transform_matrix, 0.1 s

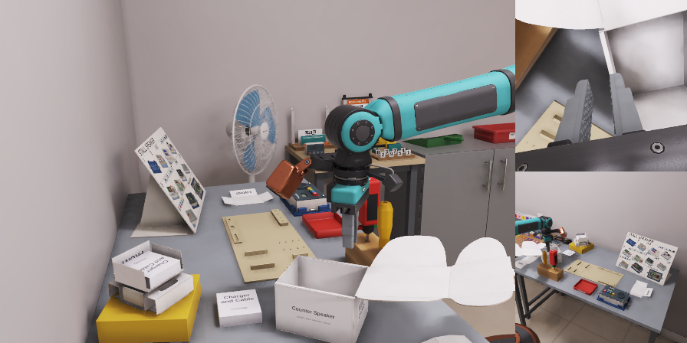R 619 -27 150, -1 -1 -100, 66 75 -1, 18. Camera 998 720 515, -24 -94 -26, -96 26 -4
matrix: -0.752 0.659 -0.005 0.619 0.659 0.752 -0.010 -0.027 -0.003 -0.011 -1.000 0.150; gripper: 0.018

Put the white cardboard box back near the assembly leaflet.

matrix: -0.762 0.648 -0.002 0.622 0.648 0.762 -0.002 -0.014 0.001 -0.003 -1.000 0.127
